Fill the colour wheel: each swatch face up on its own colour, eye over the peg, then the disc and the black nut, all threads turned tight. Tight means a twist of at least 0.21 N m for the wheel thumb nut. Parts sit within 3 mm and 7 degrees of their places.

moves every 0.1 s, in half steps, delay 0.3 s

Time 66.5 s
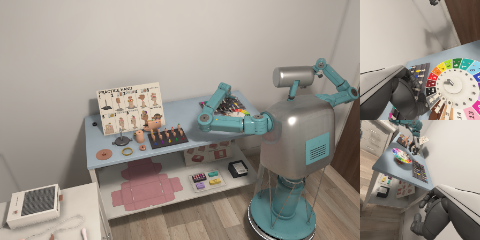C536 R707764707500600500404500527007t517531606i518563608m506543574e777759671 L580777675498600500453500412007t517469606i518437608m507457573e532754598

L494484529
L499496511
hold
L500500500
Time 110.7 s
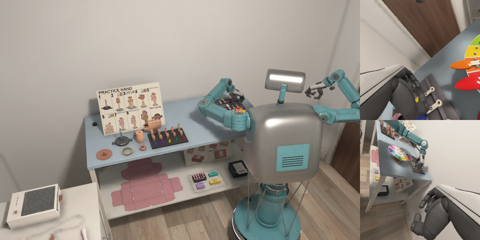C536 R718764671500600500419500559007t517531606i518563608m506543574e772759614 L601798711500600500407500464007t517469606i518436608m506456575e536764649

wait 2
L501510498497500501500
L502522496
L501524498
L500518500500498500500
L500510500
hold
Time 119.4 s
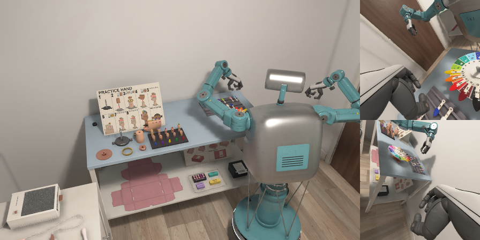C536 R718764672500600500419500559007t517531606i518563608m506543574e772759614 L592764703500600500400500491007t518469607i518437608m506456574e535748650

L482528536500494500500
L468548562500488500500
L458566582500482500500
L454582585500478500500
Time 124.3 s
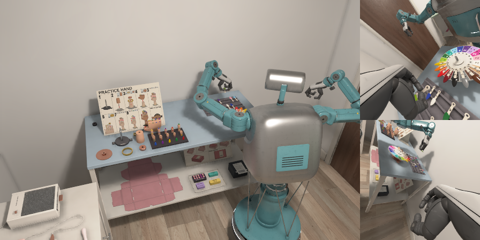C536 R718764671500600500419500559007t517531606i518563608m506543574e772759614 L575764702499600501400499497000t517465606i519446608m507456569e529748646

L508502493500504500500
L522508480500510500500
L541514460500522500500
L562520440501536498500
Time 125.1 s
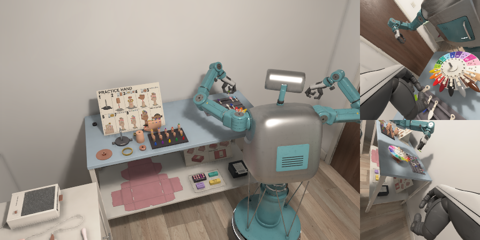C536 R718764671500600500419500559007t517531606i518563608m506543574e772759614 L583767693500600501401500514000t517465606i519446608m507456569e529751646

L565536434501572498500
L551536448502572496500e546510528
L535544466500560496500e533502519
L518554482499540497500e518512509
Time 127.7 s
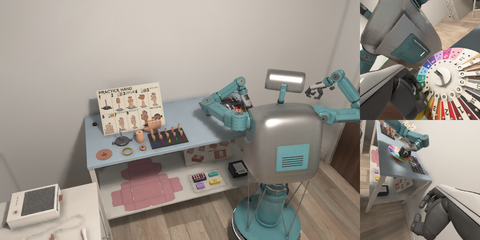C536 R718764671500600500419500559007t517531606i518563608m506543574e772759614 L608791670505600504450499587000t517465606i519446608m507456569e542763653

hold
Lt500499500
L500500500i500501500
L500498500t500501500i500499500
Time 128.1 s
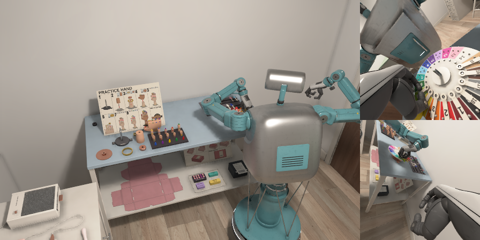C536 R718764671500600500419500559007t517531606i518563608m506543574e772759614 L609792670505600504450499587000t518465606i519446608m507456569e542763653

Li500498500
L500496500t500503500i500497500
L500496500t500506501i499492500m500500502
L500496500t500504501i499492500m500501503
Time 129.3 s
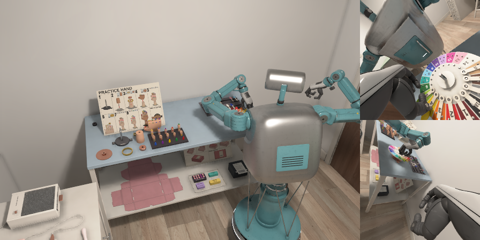C536 R718764672500600500419500559007t517531606i518563608m506543574e772759614 L609784670505600504447499585007t518469606i518437608m507456573e543760654

L535472489497424501500
L543470486496424500500
L549470483496424498500
L557470480497424496500
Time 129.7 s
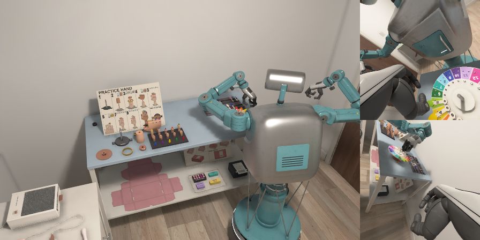C536 R718764671500600500419500559007t517531606i518563608m506543574e772759614 L613775668501600504416499554008t518469606i518437608m507456574e537754651

L560470479497426496500
L552476482498442499500
L538482488499460497500e520458508
L521490495499480497500
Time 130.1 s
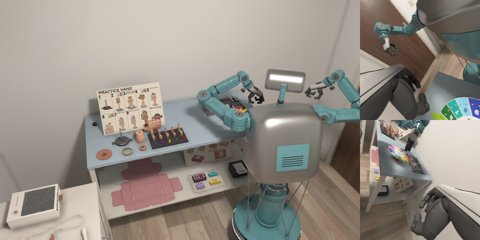C536 R718764671500600500419500559007t517531606i518563608m506543574e772759614 L623768665500600502400499501008t518469606i518437608m507456574e535747650

hold
hold
hold
B500499502
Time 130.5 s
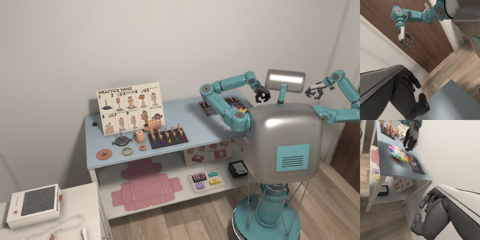C536 R718764671500600500419500559007t517531606i518563608m506543574e772759614 L631764662500600501405500470008t518469606i518437608m507456574e539738652

B500499507
B499499514
B498499521
B498499529
B497498536
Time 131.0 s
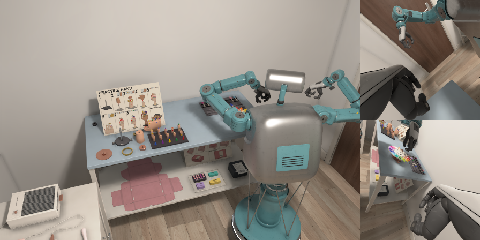C536 R718764672500600500419500558007t517531606i518563608m506543574e772759615 L631764662500600501405501469008t518469606i518437608m507456574e539738651

B497497542
B496497548
B496497554
B496497560
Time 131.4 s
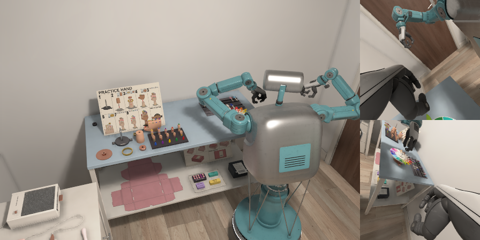C536 R709764677500600500414500551007t517531606i518563608m506543574e768759625 L623764660500600501408501461008t518469606i518437608m507456574e532738641

B496496564
B495496568
B494496573
B494496576
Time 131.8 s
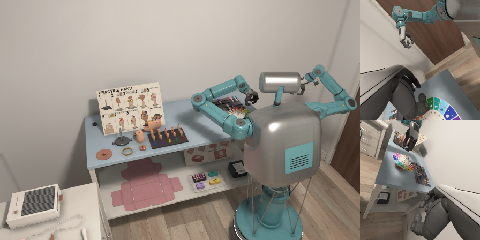C536 R690764685500600500407500536007t517531606i518563608m506543574e757759643 L609764654500600501416501446008t518469606i518437608m507456574e522738620

B494495578
B494495580
B494495582
B495495582
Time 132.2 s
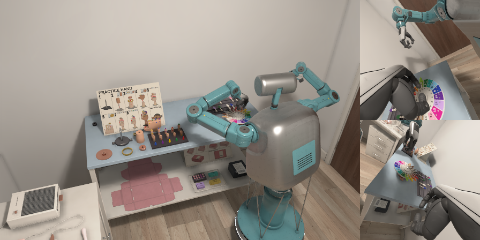C536 R664764691500600500401500515007t517531606i518563608m506543574e739759665 L592764642500600501429501429008t518469606i518437608m507456574e515738591

B495495582
B494495582
B494495580
B494495578
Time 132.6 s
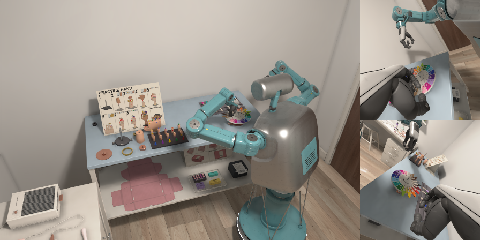C536 R634764690500600500401500490007t517531606i518563608m506543574e713759683 L576764625500600501449501414008t518469606i518437608m507456574e514738556

B494496575
B495496572
B495496568
B495496564
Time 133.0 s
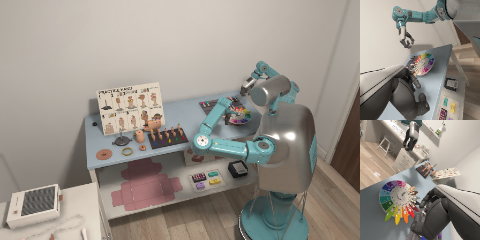C536 R606764682500600500406500465007t517531606i518563608m506543574e684759695 L565764605500600501472501404008t518469606i518437608m507456574e522738523

B496496559
B496497553
B497497547
B497498541
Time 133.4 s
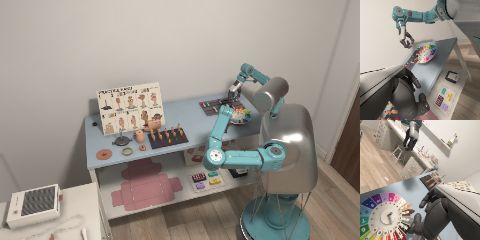C536 R583764670500600500416500446007t517531606i518563608m506543574e657759699 L560764586499600501493501400008t518469606i518437608m507456574e536738496

B497498535
B498499528
B499499521
B499499513
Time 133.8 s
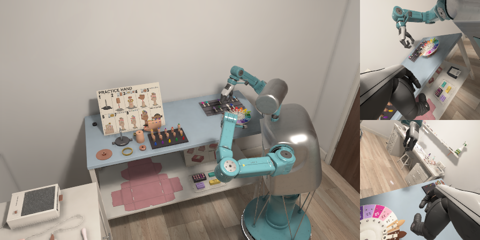C536 R569764659500600500424500434007t517531606i518563608m506543574e638759698 L559764572499600501508501400008t518469606i518437608m507456574e548738480

B499499506
hold
hold
hold
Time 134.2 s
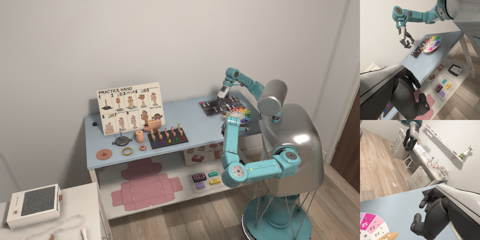C536 R563764653500600500429500430007t517531606i518563608m506543574e629759697 L559764566499600501515501401008t518469606i518437608m507456574e554738473

hold
R509500518500504500500
R519500541500508500500
R531502572500512500500
R541504595500518500500e521558486
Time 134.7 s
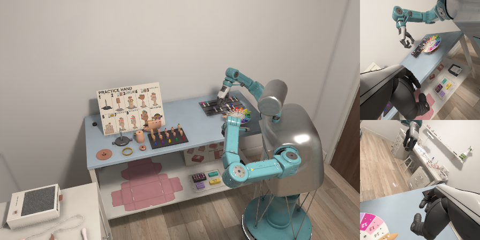C536 R564764653500600500429500429007t517531606i518563608m506543574e629759697 L559764566499600500515501401008t518469606i518437608m507456574e555738473

R548508608500522500500e540540487
R549514610501524498500e556520491
R549520610504526497500e565508491
R548526608503528499500e566502489
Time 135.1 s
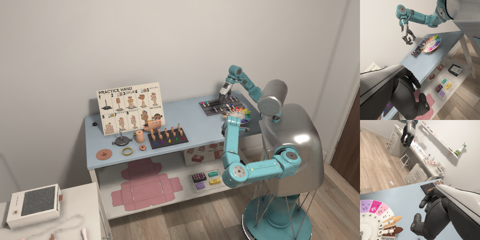C536 R570765667499600499423499436007t517531606i518564608m506543574e631770695 L559764566499600501515501401008t518469606i518437608m507456574e555738473

R547536605503532499500e573500484
R544550599503536499500e576502478
R535572581503540499500e569518470
R525592560503538499500e557534464
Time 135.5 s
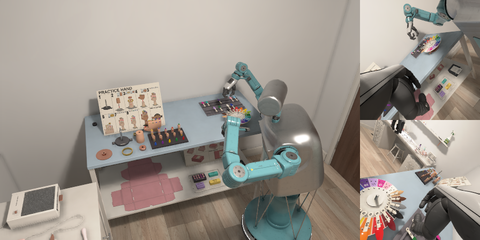C536 R580769690499600499413499452007t517531606i518564608m506543574e644774692 L559764566499600501515501401008t518469606i518437608m507456574e555738473

R514596534503524499500
R505588512
R500564500
R500536500
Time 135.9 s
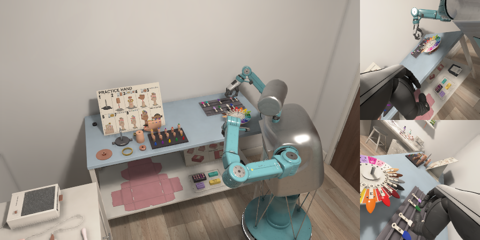C536 R588783707500600499403500477007t517531606i518564608m506543574e658778686 L559764566499600501515501401008t518469606i518437608m507456574e555738473

R500514500
hold
hold
R500500500
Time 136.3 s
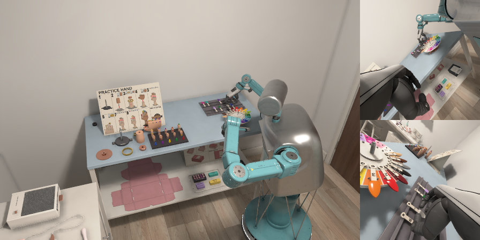C536 R589797708500600500402500481007t517531606i518564608m506543574e662783681 L559764566499600500515501401008t518469606i518437608m507456574e555738473

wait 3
R485500490
R471502483500498500500
R478510486
R493520496
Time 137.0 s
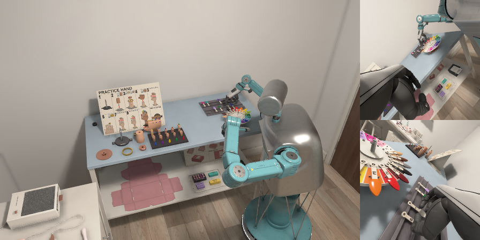C536 R588798708500600500402500481007t517531606i518564608m506543574e662784681 L559764566499600500515501401008t518469606i518437608m507456574e555738473

R500522500
R500518500
R500510500
R500504500
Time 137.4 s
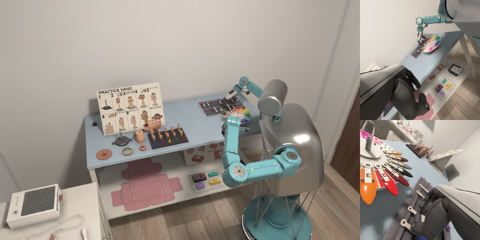C536 R585801706500600500402500480007t517531606i518564608m506543574e661784681 L559764566499600500515501401008t518469606i518437608m507456574e555738473

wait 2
Rt500503500i500497500
Rt500505500i500495500
Ri500495500
Ri501494500
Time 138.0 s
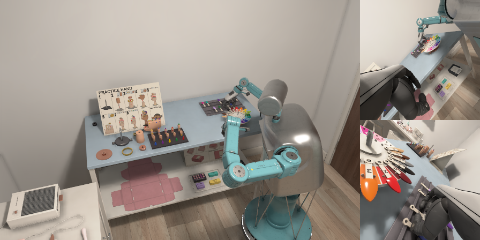C536 R585803706500600500402500480007t517531606i518563608m506543574e662785680 L559764566499600501515501401008t518469606i518437608m507456574e555738473

Ri501494500
Rt500501500i501494500
Rt500502500i500495499
Rt500499499i500499499
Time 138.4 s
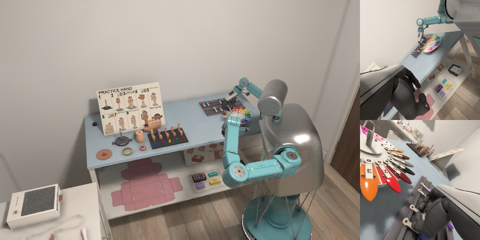C536 R585803706500600500402500480000t517536607i518557608m506543574e662785680 L559764566499600501515501401008t518469606i518437608m507456574e555738473

R500498500t501501498i501498498m500500498
R500484500m500500497
R498464499t500503499i500497499m500500497
R496432491500494500500m500500497
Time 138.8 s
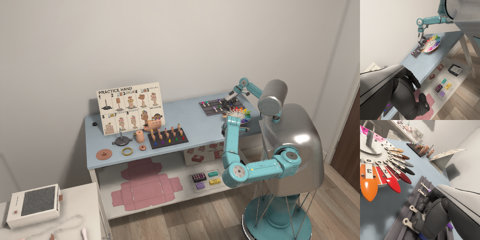C536 R585802706500600500402500480000t517535607i519554608m506543574e662785680 L559764566499600501515501401008t518469606i518437608m507456574e555738473

R491404478500486500500
R482398452500478500500t501502499m500500498
R472408427498472499500
R463424409498472499500
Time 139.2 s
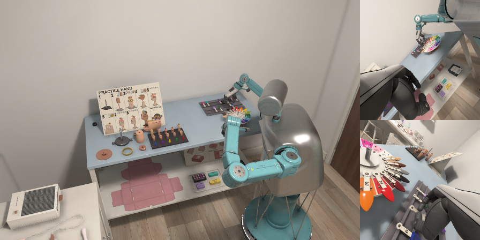C536 R584792705500600500403500477000t517535606i519554609m507543570e660782683 L559764566499600500515501401008t518469606i518437608m507456574e555738473

R458440398498474499500
R455454390500476500500e460452525
R455464385500478500500e461446523
R455472382497480501500
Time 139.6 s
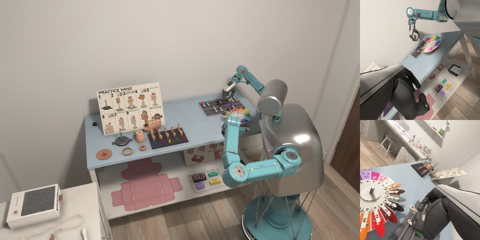C536 R578773688500600500409500459000t518535607i519553608m507543569e651773690 L559764566499600500515501401008t518469606i518437608m507456574e555738473

R455478387497482501500
R463486409497486501500
R476492438497492501500
R487496469497496501500
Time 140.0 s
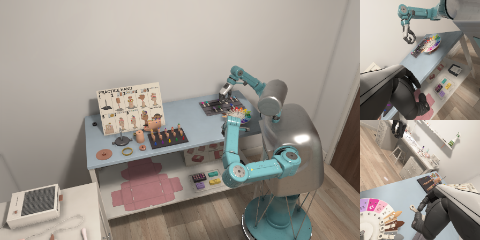C536 R568766664500600501417501445000t518535607i519553608m507543569e642762696 L559764566499600500515501401008t518469606i518437608m507456574e555738473

hold
hold
hold
hold
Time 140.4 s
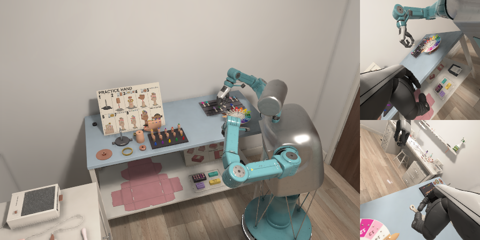C536 R563764653501600501420501440000t518535607i519553608m507543569e634753697 L559764566499600500515501401008t518469606i518437608m507456574e555738473

R508506502499486502500
R519514503499472502500
R531524505502452501500
R539530507502436501500
